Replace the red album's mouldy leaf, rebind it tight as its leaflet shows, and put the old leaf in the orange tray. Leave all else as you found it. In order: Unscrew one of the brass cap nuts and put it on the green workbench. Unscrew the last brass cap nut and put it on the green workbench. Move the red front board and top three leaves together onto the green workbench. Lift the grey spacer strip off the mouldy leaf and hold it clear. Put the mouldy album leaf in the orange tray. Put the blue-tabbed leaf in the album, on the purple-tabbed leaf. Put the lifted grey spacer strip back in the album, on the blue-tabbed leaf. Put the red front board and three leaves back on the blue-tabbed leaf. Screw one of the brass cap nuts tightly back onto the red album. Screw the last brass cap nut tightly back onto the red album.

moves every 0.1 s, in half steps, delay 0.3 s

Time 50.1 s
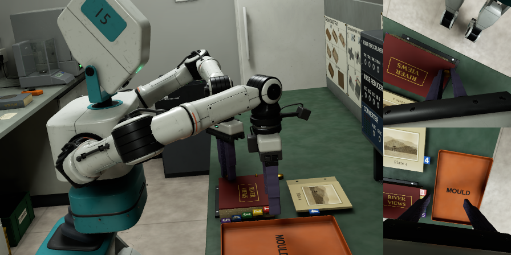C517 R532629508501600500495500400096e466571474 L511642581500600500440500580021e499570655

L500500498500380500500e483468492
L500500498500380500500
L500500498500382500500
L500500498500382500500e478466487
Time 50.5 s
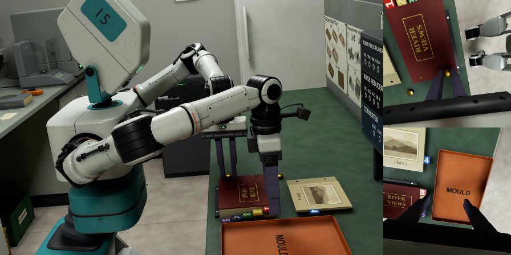C517 R532629508500600500495500400096e466571474 L511642581500600500400500503021e496564654

L500500500500380498500
L500500500500380498500
L500500500500382500500
L500500500500382500500
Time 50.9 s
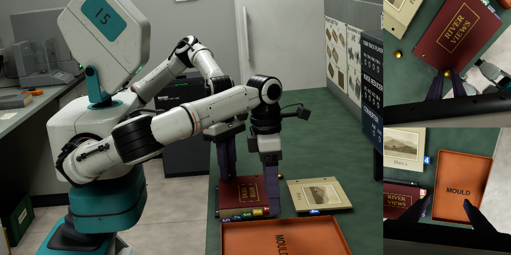C517 R532629508501600500495500400096e466571474 L511642581499600500445500416021e491555651

L500500500502380500500e468464471
L500500500502380500500
L500500500502382500500
L500500500502382500500
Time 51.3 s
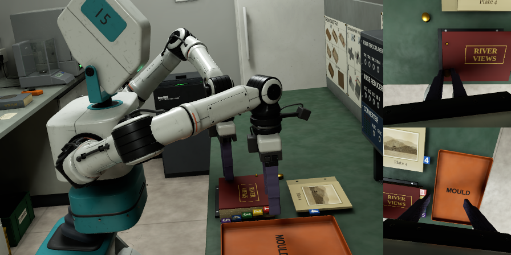C517 R532629508500600500495500400096e466571474 L511642581500600499520500402021e487550648

L500500500502390500510
L500500500502432500500
L500500500502476500500
hold
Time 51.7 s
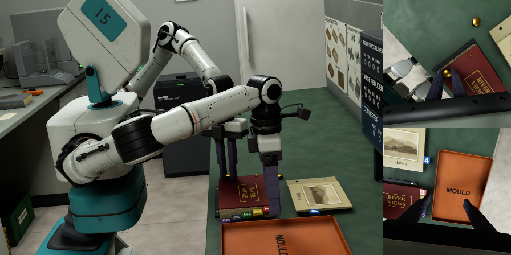C517 R532629508500600500495500400096e466571474 L511642581500600499589500455021e479543641

hold
hold
L500500502500550500500
L500500502500600500500
